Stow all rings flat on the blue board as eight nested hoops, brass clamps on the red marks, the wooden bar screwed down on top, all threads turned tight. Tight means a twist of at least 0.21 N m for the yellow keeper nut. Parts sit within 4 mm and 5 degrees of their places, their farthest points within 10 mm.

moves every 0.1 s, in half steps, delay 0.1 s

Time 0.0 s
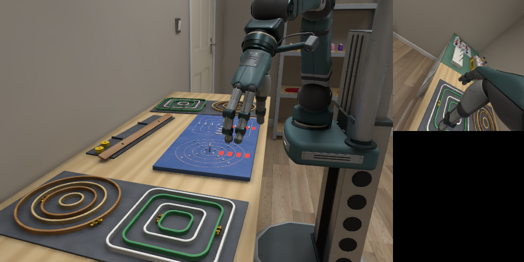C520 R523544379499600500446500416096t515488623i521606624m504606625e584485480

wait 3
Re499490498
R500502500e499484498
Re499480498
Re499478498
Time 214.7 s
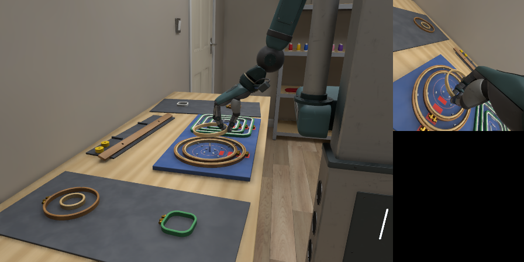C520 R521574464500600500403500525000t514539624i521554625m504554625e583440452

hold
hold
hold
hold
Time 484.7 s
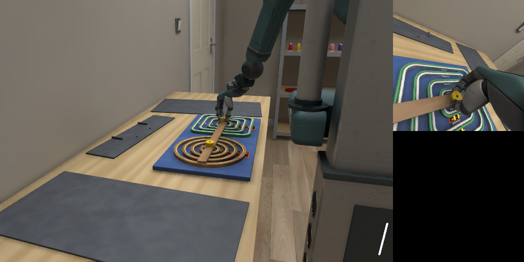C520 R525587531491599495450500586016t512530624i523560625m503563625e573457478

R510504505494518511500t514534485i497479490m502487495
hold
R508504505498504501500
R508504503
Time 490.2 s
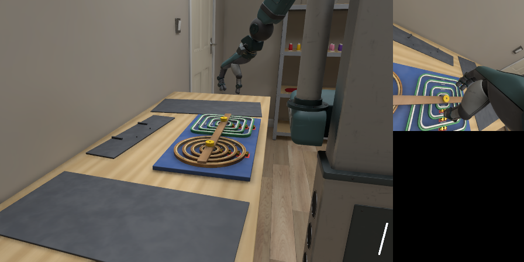C520 R529555519500600499436501576060t515509625i521585626m504584625e590438454

done
